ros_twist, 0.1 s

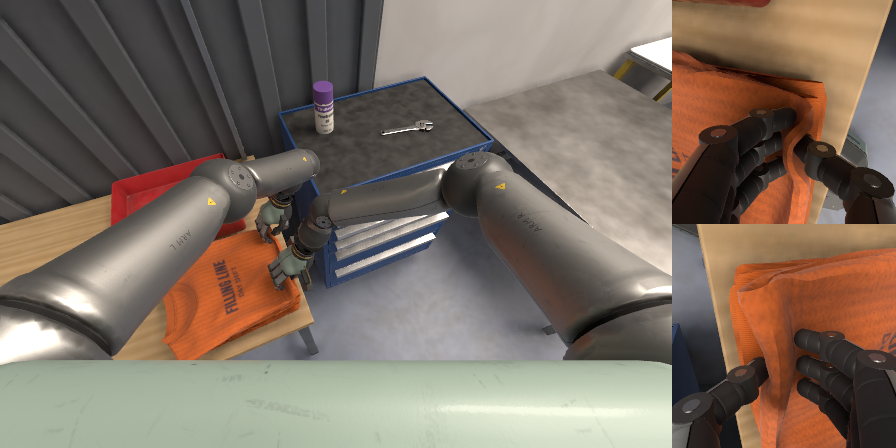R 419 147 890, -14 42 -90, -40 81 44, 19, tips 0 -19 145, 23 17 146, 0 18 146, -23 17 147. L 568 217 885, -20 39 -90, 40 -81 -43, 4, tips 0 15 144, 23 0 145, 0 -6 148, -23 -1 145. Base. Head 0 57. Camera 126 1 1640, 54 0 -84, 0 -100 0

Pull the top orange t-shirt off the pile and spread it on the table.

right_twist: {linear: {x: 0.018, y: 0.015, z: 0.001}, angular: {x: 0.00, y: 0.00, z: 0.00}}
right_gripper: {position: 0.019}
right_thumb: {thumb_x: 0.000, thumb_y: 0.000, thumb_z: 0.000}
right_index: {index_x: 0.000, index_y: 0.000, index_z: 0.000}
right_middle: {middle_x: 0.000, middle_y: 0.000, middle_z: 0.000}
right_ring: {ring_x: 0.000, ring_y: 0.000, ring_z: 0.000}
left_twist: {linear: {x: 0.000, y: 0.000, z: 0.000}, angular: {x: 0.00, y: 0.00, z: 0.00}}
left_gripper: {position: 0.000}
left_thumb: {thumb_x: 0.000, thumb_y: 0.000, thumb_z: 0.000}
left_index: {index_x: 0.000, index_y: 0.000, index_z: 0.000}
left_middle: {middle_x: 0.000, middle_y: 0.000, middle_z: 0.000}
left_ring: {ring_x: 0.000, ring_y: 0.000, ring_z: 0.000}
cmd_vel: {linear: {x: 0.000, y: 0.000}, angular: {z: 0.00}}
head: {pan: 0.00, tilt: 0.00}
